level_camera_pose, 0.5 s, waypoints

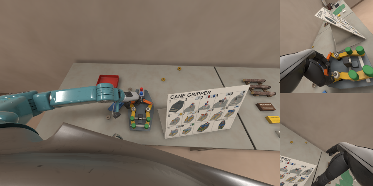R 450 129 205, 0 100 0, 26 0 97, 96, tips 15 -12 123, 21 106 124, 4 106 125. L -40 536 260, 0 100 0, -84 0 -54, 33, tips 15 -23 124, 24 -71 126, 6 -71 125. Base. Head 15 57. Camera 1427, 0 84 54, 100 0 0
R612532301500600500526500597096t500500500i500500500m500500500 L490634315500600500416500446033t500500500i500500500m500500500 B500500500 E500500

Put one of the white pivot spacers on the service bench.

L490646315500600500416500446033 E499500
